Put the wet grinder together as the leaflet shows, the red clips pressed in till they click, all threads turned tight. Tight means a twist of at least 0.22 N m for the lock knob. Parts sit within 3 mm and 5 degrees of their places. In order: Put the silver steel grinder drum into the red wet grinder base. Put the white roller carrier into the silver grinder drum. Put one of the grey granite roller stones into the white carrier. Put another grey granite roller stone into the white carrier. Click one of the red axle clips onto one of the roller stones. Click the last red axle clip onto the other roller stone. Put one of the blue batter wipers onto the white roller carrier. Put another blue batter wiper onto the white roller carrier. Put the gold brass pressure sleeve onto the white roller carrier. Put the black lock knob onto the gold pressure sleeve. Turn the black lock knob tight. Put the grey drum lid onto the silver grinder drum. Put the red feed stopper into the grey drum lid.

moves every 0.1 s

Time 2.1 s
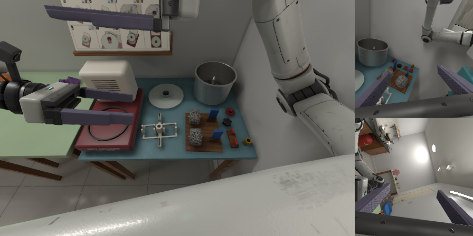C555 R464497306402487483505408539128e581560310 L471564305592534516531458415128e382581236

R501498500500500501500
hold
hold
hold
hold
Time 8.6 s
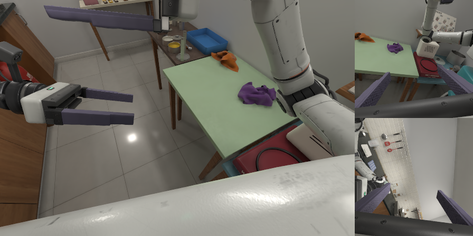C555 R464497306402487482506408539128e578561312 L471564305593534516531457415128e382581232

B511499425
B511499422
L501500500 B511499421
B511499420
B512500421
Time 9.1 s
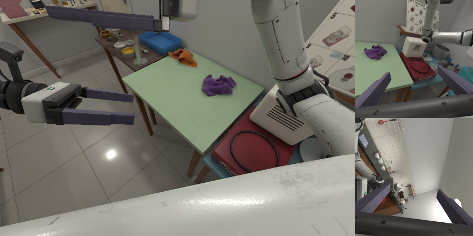C555 R464497306402487482506408539128e578561312 L472564305593534516531457415128e382581232

B512500422
B511499425
B510499428
B509499433
B509499438
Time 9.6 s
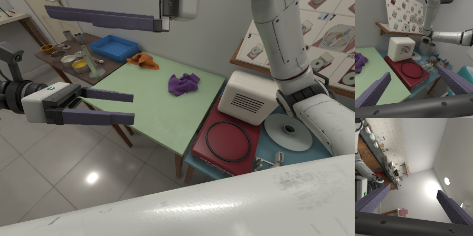C555 R464497306402487482506408538128e579561311 L472564305593534516531457415128e382581233

B508500445
B507500452
L499499499 B506500460
B505500468
L499500500 B503500476
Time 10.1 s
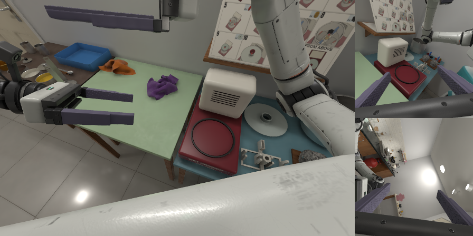C555 R464497306402487482506408539128e580561310 L471564305592534516531457415128e382580235

R499500499 B502500485
hold
L499500500 B500500499
R499500500 B500500499
B501500496
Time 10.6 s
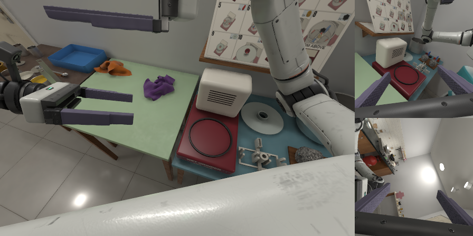C555 R463497306402487482506408538128e581561310 L471564305592534516531458415128e382581236

B501500494
B501500493
B501500492
B501500491
R500500500 B502500490
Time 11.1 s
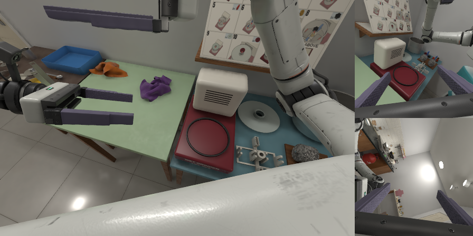C555 R463497306402487482506408539128e580561310 L471564305592534516531457415128e382580236

B502500488
B502500487
B502500486
B502500485
B502500485
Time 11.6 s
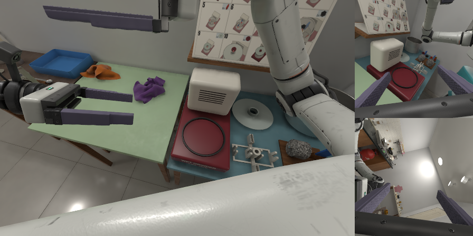C555 R463497306402487482506408539128e580561310 L471564305592534516531457415128e382580235

B502500484
B503500483
B503500483
B502500483
B502500483
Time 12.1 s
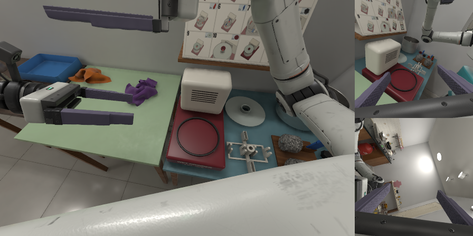C555 R463497306402487482506408539128e580561311 L471564305592534516531457415128e382580235

B503500483
B503500483
B502500483
B502500483
B502500484
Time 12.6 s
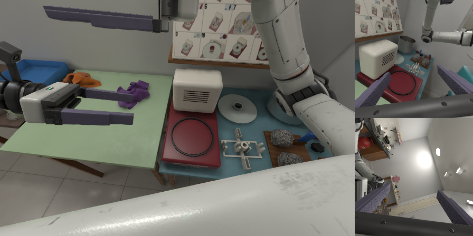C555 R463497306402487482506408538128e580561311 L471564305592534516531458415128e382581235

B502500485
B502500486
B502500487
B502500487
B502500488
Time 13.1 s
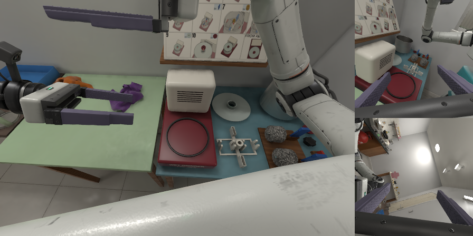C555 R463497306402487482506408539128e580561310 L471564305592534516531458415128e382580235

B502500490
B502500491
B501500492
B501500494
B500500496
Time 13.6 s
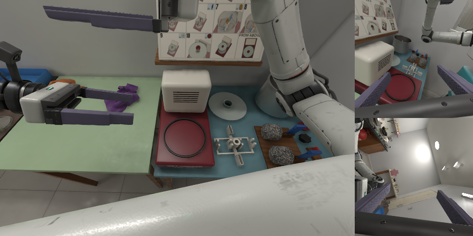C555 R463497306402487482506408538128e580561310 L471564305592534516531458415128e382580236

B500500497
hold
hold
hold
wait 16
R500499503501501500500
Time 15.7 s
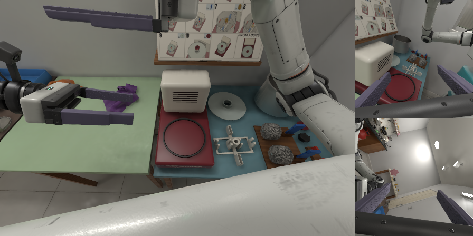C555 R463497306402487482506408538128e581561310 L471564305592534516531458415128e382580236

R501498507502503501500
R502498512504506502500
R503496518506508503500
R504494522508510504500
R506492526510512504500e511495498
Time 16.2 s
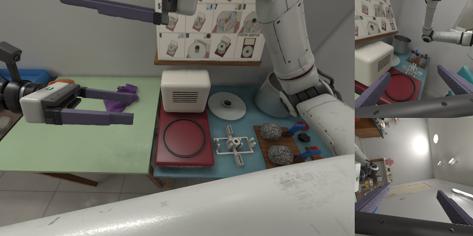C555 R465495315402483495515405526128e583560310 L471564305592534516531458415128e382581236

R509490530513514505500e513493498
R513487532515516506500e514494497
R516484533517518506500e515494496
R520480532520519506500e517494495
R524478530523519506500e516493495
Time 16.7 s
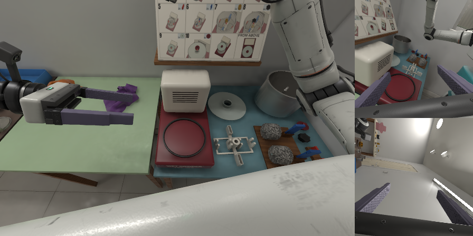C555 R474486333407470518528405486128e591557308 L471564305592534516531458415128e382580236

R528476526525520506500e519494493
R531473521528520505500e520492492
R533472513531520504500e520491491
R533473505534520503500e520492490
R532474496536519501500e520492489
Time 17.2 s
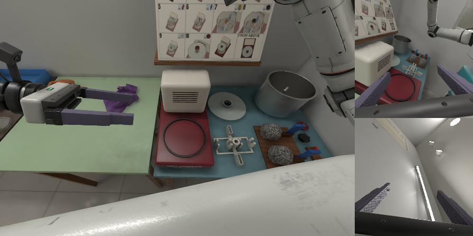C555 R491472340419448527518434427128e602552303 L471565305592534516531458415128e382581236

R529478488538518499500
R525484480540517497500e520491487
R520492473541516495500e518493486
R514502467545516491500e521491483
R509513467544514488500e521489482
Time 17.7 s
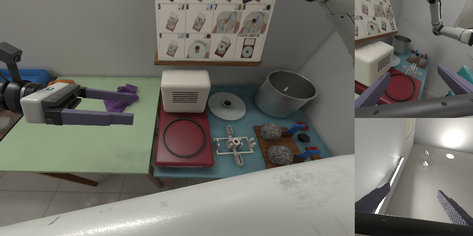C555 R502468326418443507487507401128e614547295 L471565305592534516531458415128e382581236

R504525469542512485500e519488482
R502537474541511481500e518489481
R501548480540510478500e519490479
R503558487538509475500e518490478
R508566496536508472500
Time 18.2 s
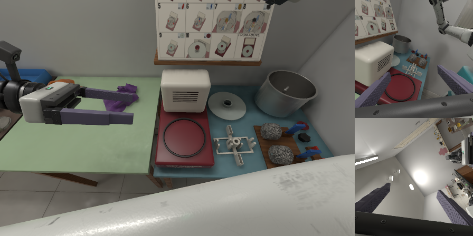C555 R504489315403476493487573433128e624541284 L471564305592534516531457415128e382580236

R515572506533508470500
R524574514530507468500
R534574520527507466500
R545570526523508466500
R554565528520509466500
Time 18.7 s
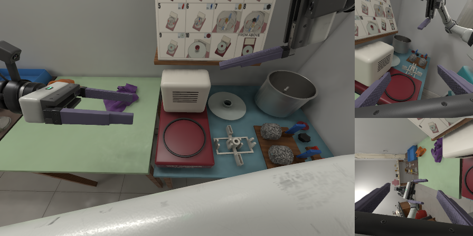C555 R523532325410542513540590483128e632535270 L471564305592534516531458415128e382580236

R562559528517509465500
R569551526513509466500
R574542524511510468500
R576534519508510469500
R576525514506510471500
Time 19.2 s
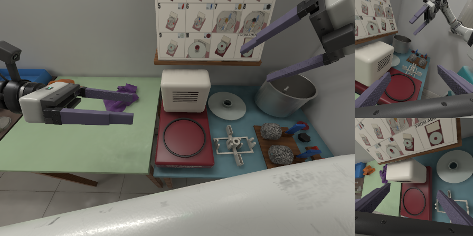C555 R562556338454580538583554489128e636532258 L471564305592534516531458415128e382580236

R574518510504510473500
R570512505503510475500
R564507501502510478500
R557503498501509481500
R550501496501508484500
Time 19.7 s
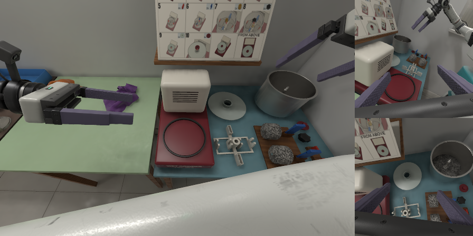C555 R598561339497589546595516474128e637529249 L471564305592534516531458415128e382580236

R543499495500508486500e502500491
R534498495500507489500e501502495
R525498496500505492500e500501497
R518499496499503494500
R510499497500502496500
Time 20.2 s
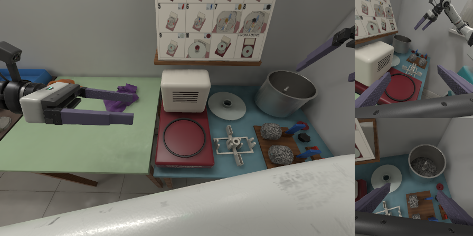C555 R614560336517588545594500465128e638529245 L471564305592534516531457415128e382580236

R503499499
R500500500500500500500
hold
hold
R504506506500500500493 L490499499500496500500
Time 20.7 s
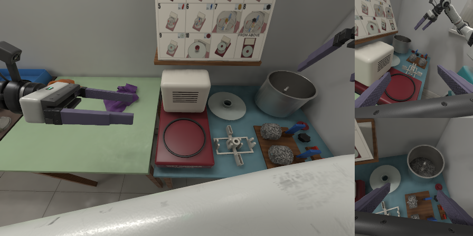C555 R614561336517587546594500465128e638529245 L471564305592534517531458415128e382580236

R511514513500500500476 L477498498500492500500
R518525523 L460499497500486500500
R524535530500500500460 L447500497500482500500e488489442
R527539533500500500460 L442501496500481500500e498496442
R528540534501500500461 L441501496500480500500e508504448
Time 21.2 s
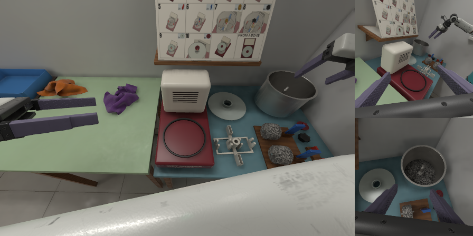C555 R626578351517588545594500465077e637530249 L445564304583534544556458428128e377576212

R529541535 L441501495500480500500
R530542536501500499484 L441501495500481500500
R529542535 L452501497499485500500
R527540533 L467501498499491500500
R520532526 L483501499500496500500
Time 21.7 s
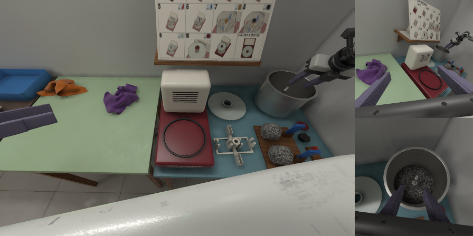C555 R641600369517588545594500465052e635536262 L420564301568534565573458446128e384581195

R511523517
R505511508
R501503503500500500500
hold
hold
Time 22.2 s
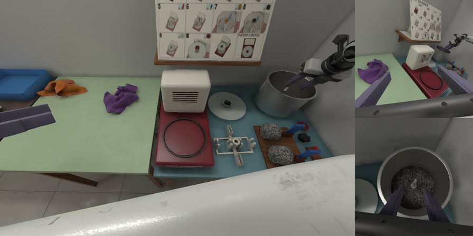C555 R643605372517588545594500465052e633539267 L420564301568534565573458446128e384581195

R502510504
R505521508501500500500
R505525510 L500500500
R505523510
R504521510
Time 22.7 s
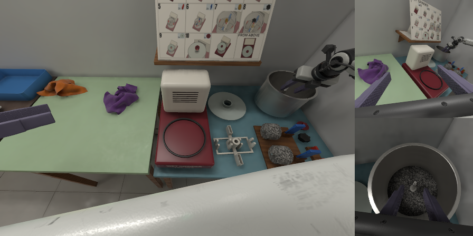C555 R645614376517588545594500465052e631542271 L420564301568534565573458446128e384581195

R504519510
R504519510
R504519510
R503517510
R503515508
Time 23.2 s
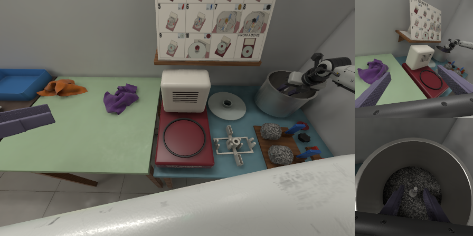C555 R647625382517588545594500465052e626548279 L420564301568534565573458446128e384581195

R502509504
hold
R500499500
R500499500500500500460
R500500500500500500460
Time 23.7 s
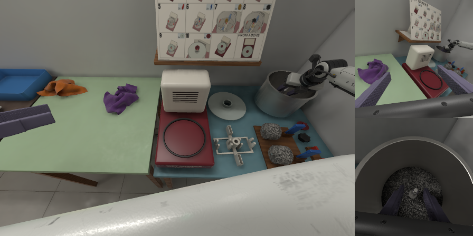C555 R648627383517587546594500465052e625549280 L420564301568534565573458446128e384581195

R500500500500501500460
hold
R500500500500500500460
R500500500500500500476
hold
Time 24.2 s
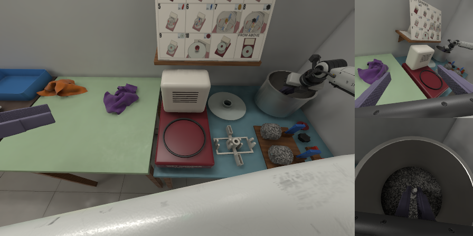C555 R648627383517587545593500464016e625549280 L420564301568534565573458446128e384581195

hold
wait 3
R499495501
R499489501
R499484501
R499479501
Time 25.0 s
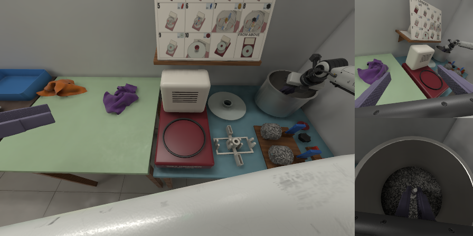C555 R648627382517588545593500464016e625549279 L420564301568535565573458446128e384581194

R499479501501500500500
R500480502
hold
hold
R496480495502499499500
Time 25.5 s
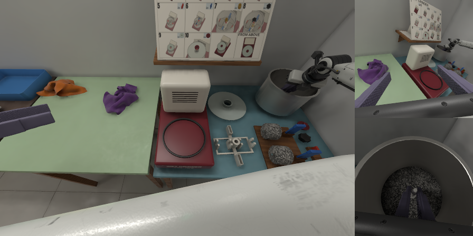C555 R648625382517588544593500464015e625548279 L420564301568535565573458446128e384581194

R491469492502497499500
R483456486502496500500
R476441478502494500500
R467441473502493500500
R462447472503492500500
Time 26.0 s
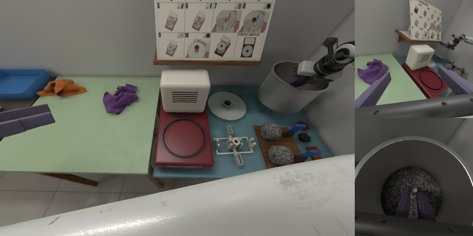C555 R638606373514588545596499473015e632540268 L420564301568535565573458446128e384581194

R458456471503491501500
R457457471502491501500
R457456470502492500500
R456457470502491500500
R457457470503491500500
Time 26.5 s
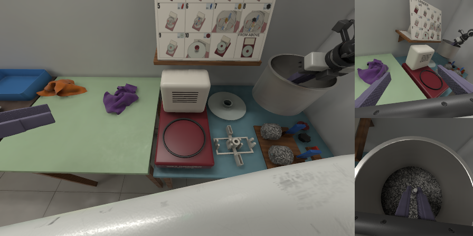C555 R616589357506589546599499489015e636532254 L420564301568534565573458446128e384581194

R457457470503491500500e503494484
R457458470502491500500e502498488
R455459470502491501500e501499493 L498500498
R453462471503491501500
R451465472503491501500
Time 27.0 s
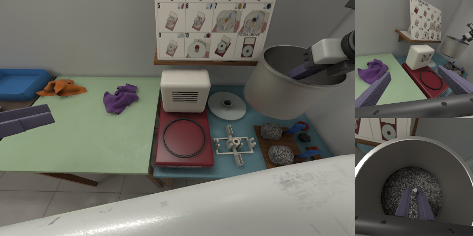C555 R592572341498588547600500505015e637530250 L420564301568534565573458446128e384581194

R448468474502489501500
R446472475502487500500
R444475477503485501500
R443479478503484501500
R442482479502483501500e486503539
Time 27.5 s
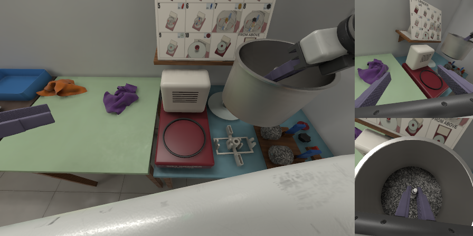C555 R564563328487588545596500529015e634533264 L420564301568534565573458446128e384581195

R441485480502483501500e481501545
R440487481502484501500e473498550
R440490482501484501500e469497550
R441498483501482501500e468499544
R445508485501481501500
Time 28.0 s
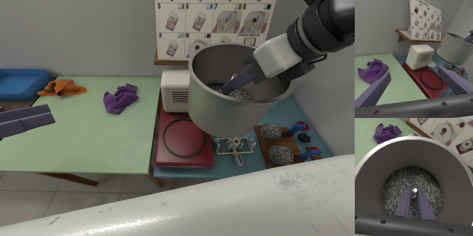C555 R532563318473588539582499558015e619534291 L420564301568534565573458446128e384581194

R452522490501479501500
R461533495500477501500
R472541499500478501500
R479545502500479501500
R483545504501481501500e501524494
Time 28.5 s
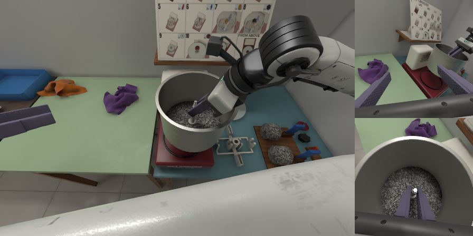C555 R512586317459588525552500586016e612548296 L420565301568534565573458446128e385582194

R486541503501483501500e499520495
R491528501500489500500e500514497
R496514499500495500500e498506499
R499501499501498501500e501501498
Re503498498
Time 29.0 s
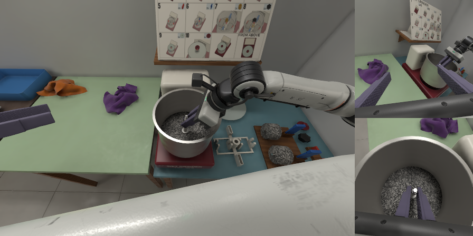C555 R507604318456588517536500593015e611555295 L420564301568534565573458446128e384581195

hold
hold
hold
hold
R500489499
R499488499
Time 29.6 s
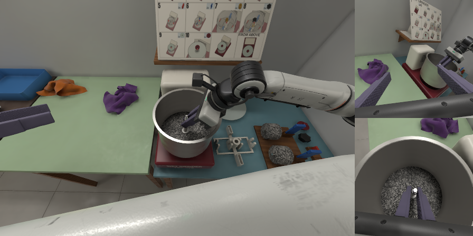C555 R507603318456588517536500593015e611555295 L420564301568534565573458446128e384581195

hold
hold
hold
hold
R501494500
R501497500501500502500
